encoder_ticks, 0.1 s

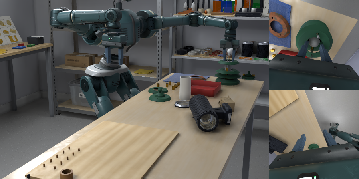R joints 131 67 -124 94 -75 94 103, 443 -409 989, 0 0 -100, -99 -17 0, 61. L joints 98 56 -101 70 96 -87 -55, 535 425 894, 0 0 -100, 93 38 0, 39. Torso joints 315. Base. Camera 1691 -1503 1311, -69 67 -27, 70 71 -1
3543,2806,634,3117,1199,3114,3226,61,3165,2683,896,2840,3140,1053,1427,39,315,0,0,2048

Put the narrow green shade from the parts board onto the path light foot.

3543,2807,634,3118,1199,3114,3226,61,3148,2684,897,2842,3136,1070,1428,44,315,0,0,2048
